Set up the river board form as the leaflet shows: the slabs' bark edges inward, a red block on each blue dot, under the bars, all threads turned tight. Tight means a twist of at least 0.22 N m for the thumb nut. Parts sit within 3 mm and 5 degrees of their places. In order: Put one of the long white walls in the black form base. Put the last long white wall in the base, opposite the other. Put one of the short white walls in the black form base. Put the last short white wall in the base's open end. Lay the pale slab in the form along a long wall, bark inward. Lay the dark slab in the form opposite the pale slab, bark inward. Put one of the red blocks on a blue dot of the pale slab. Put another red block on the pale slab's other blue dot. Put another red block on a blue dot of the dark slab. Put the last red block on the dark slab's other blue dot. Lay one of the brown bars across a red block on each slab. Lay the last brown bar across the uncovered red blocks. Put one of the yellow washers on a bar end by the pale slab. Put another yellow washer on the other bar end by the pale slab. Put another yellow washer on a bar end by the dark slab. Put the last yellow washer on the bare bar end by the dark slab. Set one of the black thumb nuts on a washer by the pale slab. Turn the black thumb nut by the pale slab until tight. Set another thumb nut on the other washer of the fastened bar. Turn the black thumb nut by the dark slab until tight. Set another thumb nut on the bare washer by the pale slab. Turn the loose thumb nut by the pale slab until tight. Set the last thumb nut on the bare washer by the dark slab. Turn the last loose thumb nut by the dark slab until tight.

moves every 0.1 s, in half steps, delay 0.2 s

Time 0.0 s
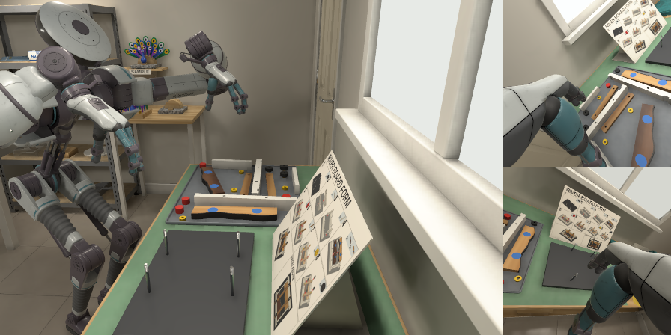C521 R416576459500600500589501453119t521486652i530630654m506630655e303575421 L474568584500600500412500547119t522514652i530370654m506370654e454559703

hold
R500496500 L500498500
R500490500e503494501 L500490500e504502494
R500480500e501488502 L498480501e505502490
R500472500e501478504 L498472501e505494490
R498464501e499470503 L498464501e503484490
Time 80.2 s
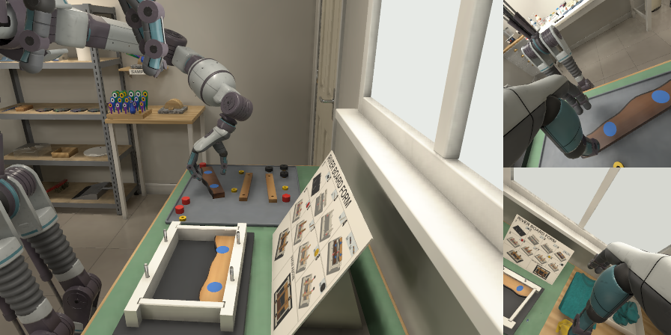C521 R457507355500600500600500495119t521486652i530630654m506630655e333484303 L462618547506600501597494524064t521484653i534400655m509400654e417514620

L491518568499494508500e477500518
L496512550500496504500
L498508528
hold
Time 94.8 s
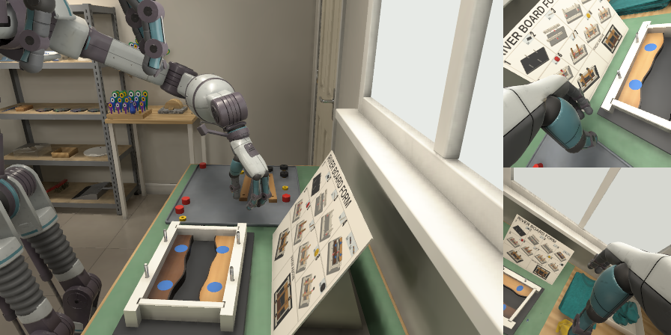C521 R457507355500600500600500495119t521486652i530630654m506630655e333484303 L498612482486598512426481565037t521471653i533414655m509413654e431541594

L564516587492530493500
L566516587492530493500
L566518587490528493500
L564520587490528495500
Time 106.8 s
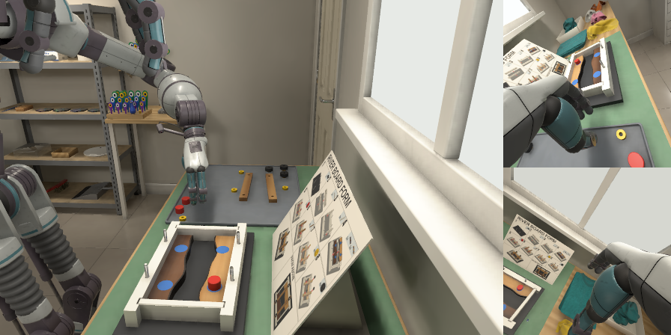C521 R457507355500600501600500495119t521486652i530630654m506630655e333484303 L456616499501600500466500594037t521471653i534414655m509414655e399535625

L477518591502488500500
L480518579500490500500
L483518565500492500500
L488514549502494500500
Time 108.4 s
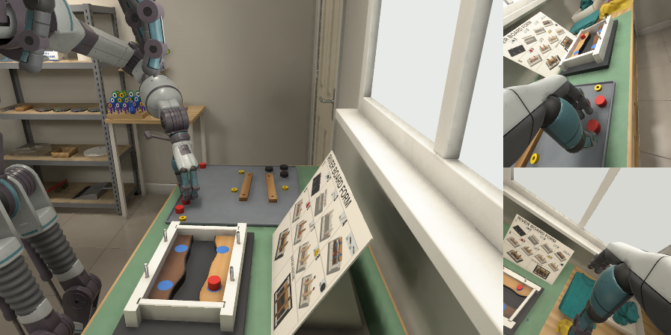C521 R456506355500600500600500495119t521486652i530630654m506630655e333484303 L442629524499600500447500585037t521471653i534414655m509414655e379529637

hold
hold
Lt500497500i500503500m500503500
Lt500494500i500507500m500506500
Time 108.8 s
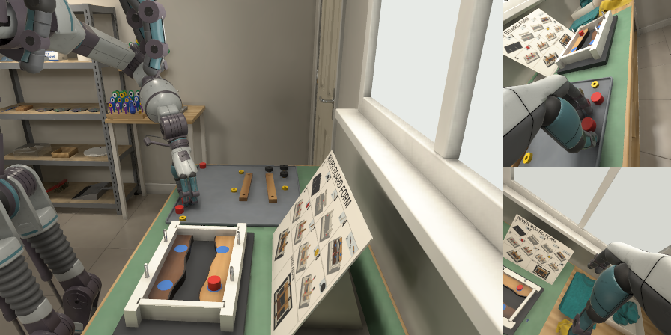C521 R457506355500600500600500495119t521486652i530630654m506630655e333484303 L443632524500600500446500584037t521471653i534414655m509414655e379530636

Lt500494500
Lt500495500i500507500m500506500
Lt500496500i500507500m500506500
Lt500496500i500507500m500506500
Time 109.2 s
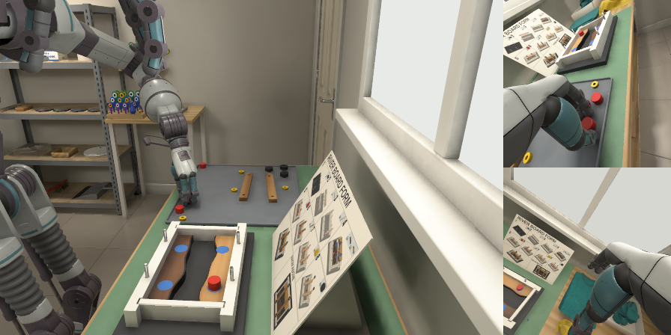C521 R457506355500600500600500495119t521486652i530630654m506630655e333484303 L443632524500600500447500585025t522465653i534420655m509419655e379530636

Lt500497499i499503499m500502499
Lt501491498i499504498m500503498
Lt501486496i499506497m499505497
Lt501485495m499506497
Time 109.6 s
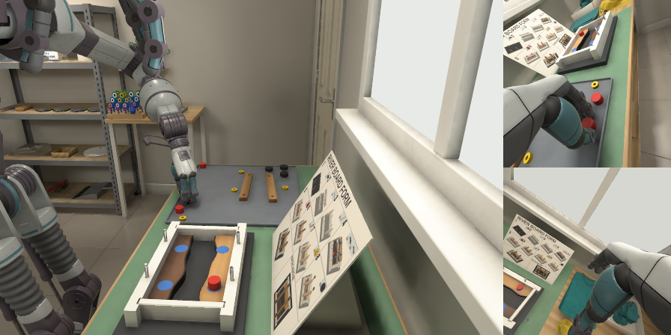C521 R457507355500600500600500495119t521486652i530630654m506630655e333484303 L443632524500600500447500585021t521464654i534424655m509423655e379530636

Lt501484496i499508498m499507498
hold
Lt502486497
Li498509497m500507497
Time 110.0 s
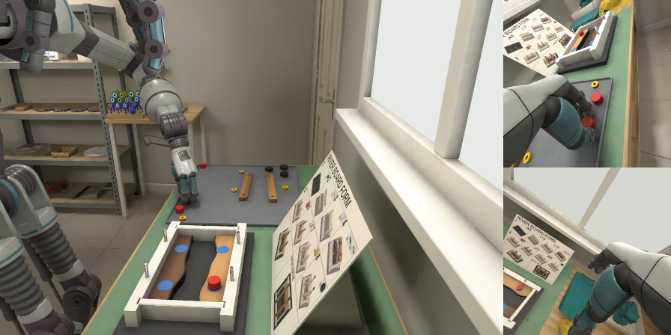C521 R457506355500600500600500495119t521486652i530630654m506630655e333484303 L443632524500600500447500585018t521462653i535424655m508423655e379530636

hold
L500498500
L500486496
L505472490500502500500
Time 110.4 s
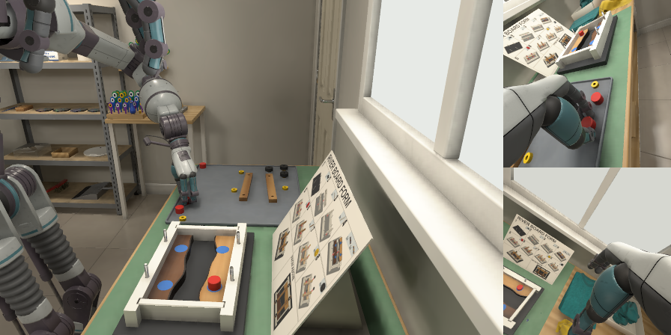C521 R457506355500600500600500495119t521486652i530630654m506630655e333484303 L443632524500600500447500585018t521463653i534424655m509424654e379530636

L514462473500506500500
L521462453500510502500
L531466432500516502500
L540468417500518500500
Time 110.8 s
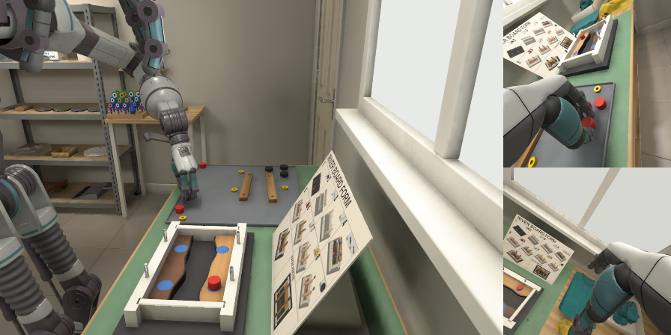C521 R456506355500600500600500495119t521486652i530630654m506630655e333484303 L445626520500600500449500586018t521463653i534425655m509424654e383530635

L543470409500520500500
L543472407500520500500
L543474407500520500500
L545476407500520500500e585520432
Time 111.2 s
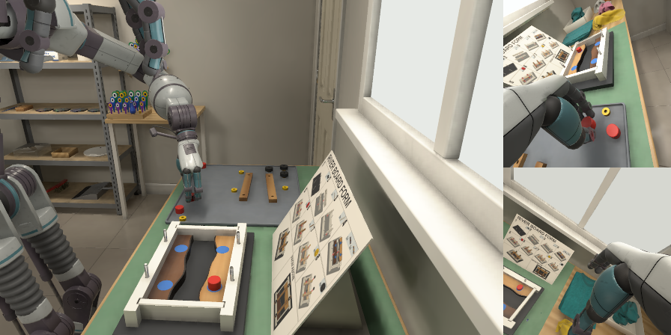C521 R457507355499600500600501495119t521486652i530630654m506630655e333484303 L453620502500600500461500592018t521463653i534425655m509424654e399537624

L545478407500520500500e583516428
L545480407498520500500e580514425
L543484407498520500500
L543484407500520500500
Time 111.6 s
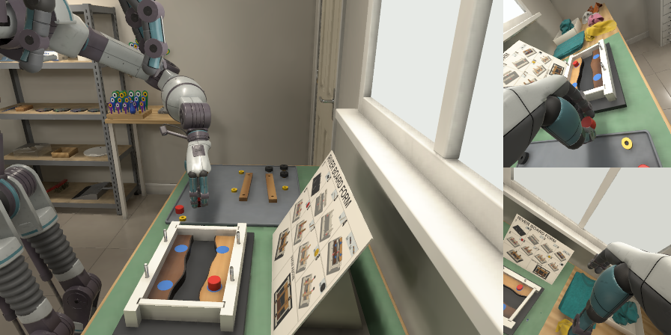C521 R457506355500600500600500495119t521486652i530630654m506630655e333484303 L462615483499600500475500597018t521463653i534425655m509424654e417541609

L543490405500520498500
L543500405498520498500
L540508413500518500500
L538508420500516500500e548506415
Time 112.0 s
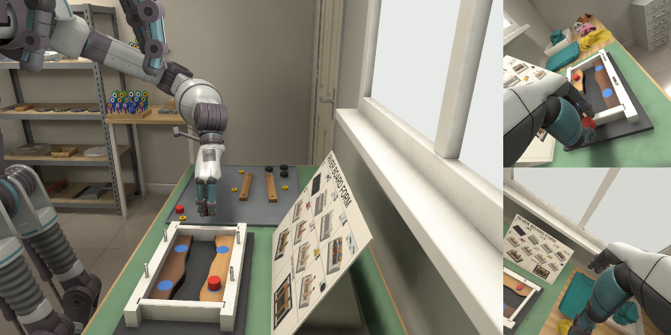C521 R457506355499600500600501495119t521486652i530630654m506630655e333484303 L472613460500600500492500600018t521463653i534425655m509424654e431544590

L531510432498514498500e537504426
L526510444498512498500t503485496m500506498
L521508457500510500500
L514508469500508500500
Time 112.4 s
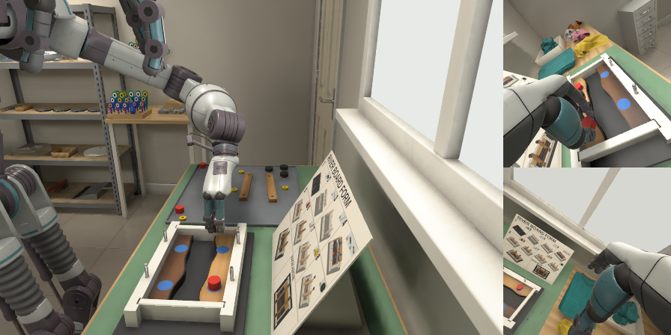C521 R457507355499600500600501495119t521486652i530630654m506630655e333484303 L479615446499600500502500600018t521463653i534425655m509424654e440546574

L507506482
hold
hold
hold
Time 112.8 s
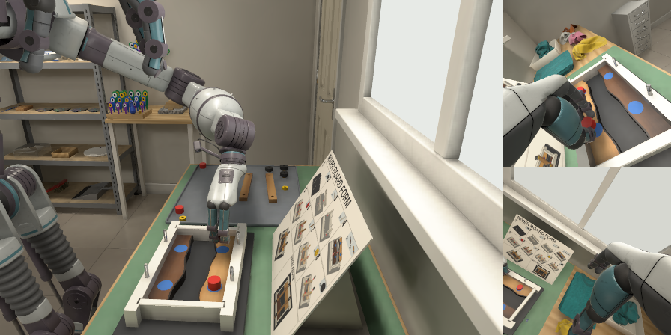C521 R457507355500600500600501495119t521486652i530630654m506630655e333484303 L482616441499600500507500600018t521463653i534424655m509424655e441546568

L500506502
L500514504
L500518504
L500520502
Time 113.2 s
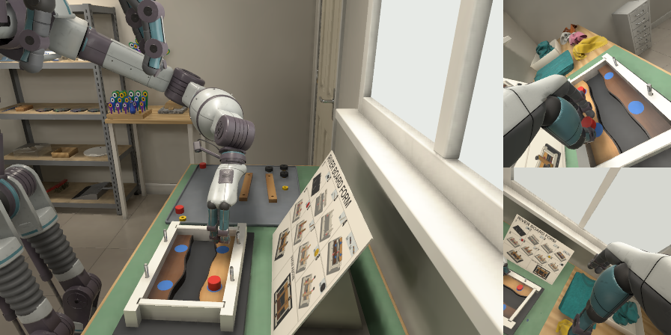C521 R457506355500600500600500495119t521486652i530630654m506630655e333484303 L482617441499600500507500600018t521463653i534424655m509424655e441547568

L500520500
L500520500
L500516498
L500512498
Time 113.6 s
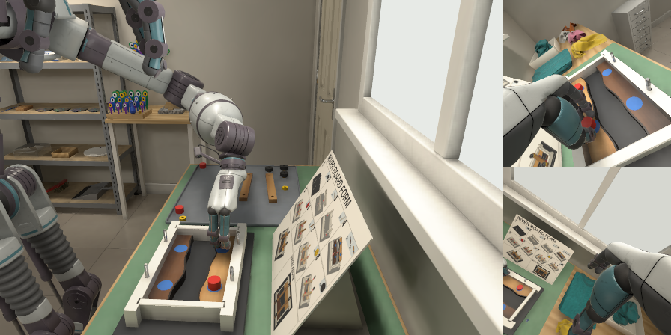C521 R457506355500600500600500495119t521486652i530630654m506630655e333484303 L482622442499600500507500600018t521463653i534424655m509424655e440549568

L500506500
hold
hold
hold
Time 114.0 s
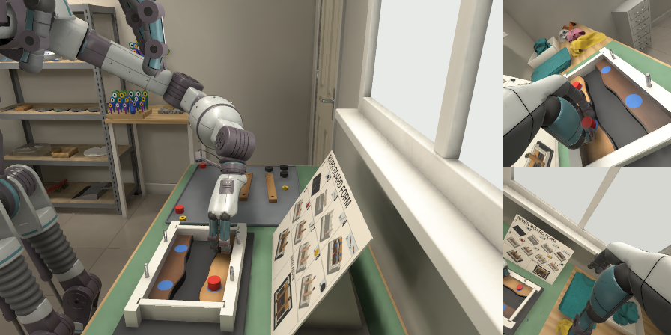C521 R457506355500600500600500495119t521486652i530630654m506630655e333484303 L482623441500600500507500600018t521463653i534424655m509424655e440550567

Lt502492498i499505499m500503499
Lt499500500i500501500m500501500
Lt500501500i500499500m500499500
hold
Lt500500499i500499500m500499500
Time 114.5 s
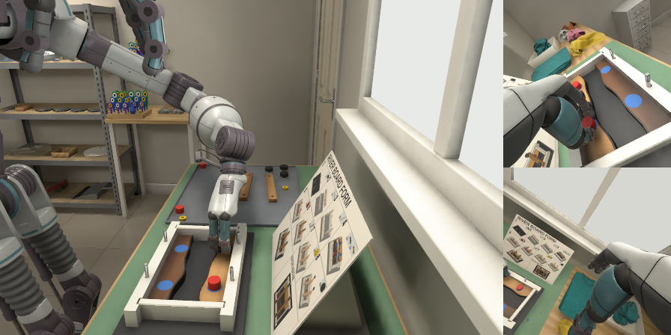C521 R457506355500600500600500495119t521486652i530630654m506630655e333484303 L482623441500600500507500600020t521464654i535424655m509423655e440550567

Lt500501500i500499500m500498500
Lt500504500i500496500m500496500
Li500496499m500496499
Lt500501500i499496500m500497500
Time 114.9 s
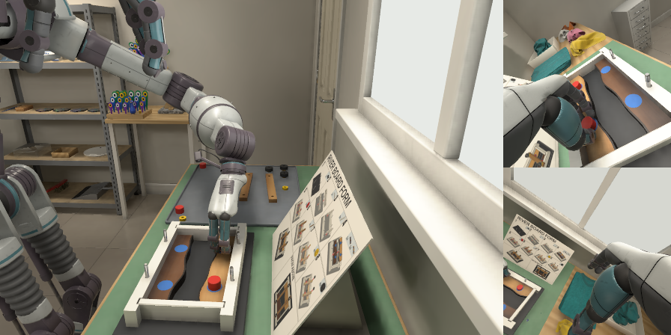C521 R457506355500600500600500495119t521486652i530630654m506630655e333484303 L482623441500600500507500600025t521466653i535421655m509420655e440550567

Lt500499500i499498500m500499500
Lt500498500
hold
hold
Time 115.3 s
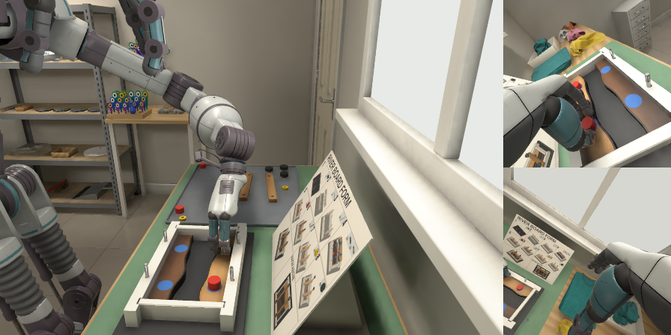C521 R457506355500600500600500495119t521486652i530630654m506630655e333484303 L482623442500600500507500600028t521467653i534418655m509418655e440550567

L500480500i500501500
L498462504t500501500i500499500m500499500
L486454525500496500500t500502500i500498500m500498500
L472464550500492500500e485476563
L463476576500488500500e470478586
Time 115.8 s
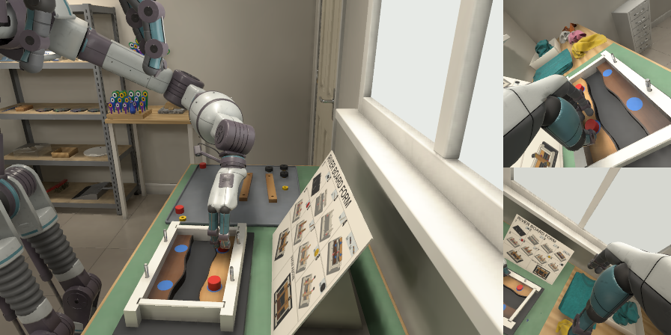C521 R457506355500600500600500495119t521486652i530630654m506630655e333484303 L481617443500600500506500600030t521467653i534417655m509417655e440547571

L456484589500486500500e455484597
L449494597500486500500e445488600
L449498597500486500500e439486598
L451504595500486502500e435486594
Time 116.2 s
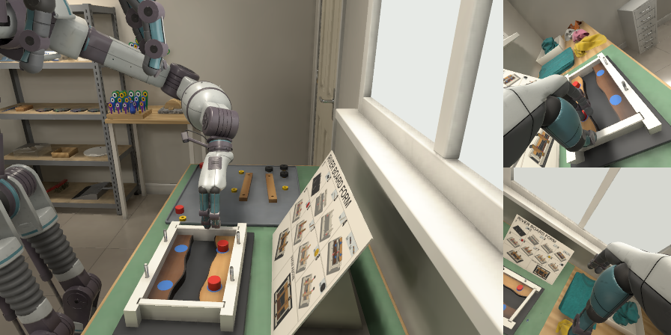C521 R457507355500600501600500495119t521486652i530630654m506630655e333484303 L472613461501600500496500600032t521468653i534416655m509416655e431543591

L451508593500486502500e432484587
L449516595500486502500e428482583
L453516595500486500500
L451520593502486502500
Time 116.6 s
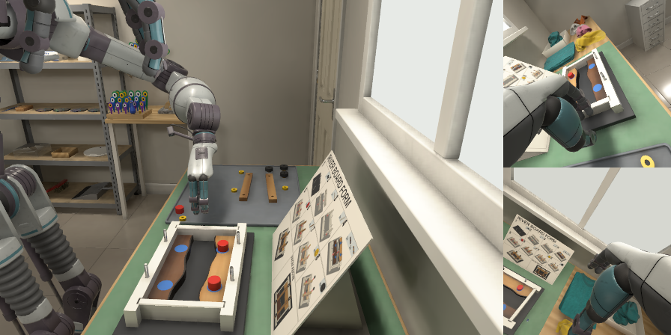C521 R457506355500600501600500495119t521486652i530630654m506630655e333484303 L461614481501600499485501599032t521468653i534416655m509416655e416540610

L454522589502486500500
L458522581500486500500
L463522570500488502500
L472518556500492502500
